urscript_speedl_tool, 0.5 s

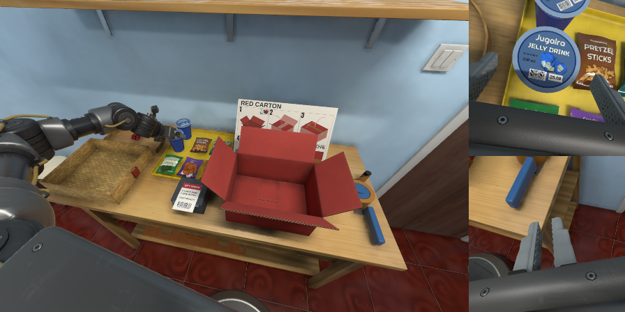R 603 509 101, -22 62 75, 96 0 28, 14. L -297 533 654, 13 75 65, 98 0 -19, 110. Base. Head 20 46. Camera 653, 0 72 70, 100 0 0

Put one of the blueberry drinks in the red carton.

speedl(in_tool([-0.001, -0.001, 0.000, 0.00, 0.00, 0.00]), a=5) # right
rq_move(223) # right
speedl(in_tool([-0.035, -0.003, 0.102, 0.00, 0.00, 0.00]), a=5) # left
rq_move(0) # left
set_base([0.000, 0.000, 0.000])
set_head([0.00, 0.00])
